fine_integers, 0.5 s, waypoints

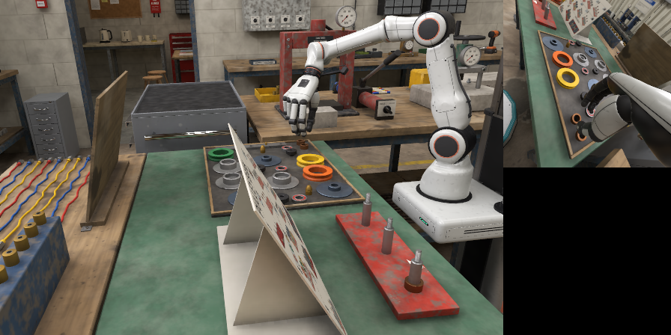R 466 -273 84, -1 1 -100, 71 70 0, 38, tips 21 37 176, 34 96 178, 9 97 178, -14 57 94, -30 56 85. Base. Camera 854 1090 501, -12 -92 -37, -99 14 -3
46613,-27275,8411,-12061,-28882,-158,3800,2076,3728,17627,3356,9642,17783,867,9673,17812,-1388,5668,9417,-3017,5585,8452,0,0,0

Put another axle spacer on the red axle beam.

46659,-27756,7348,-12008,-28880,-19,3774,2086,3716,17629,3355,9647,17781,905,9629,17810,-1394,5660,9420,-3062,5592,8405,15,-4,-3
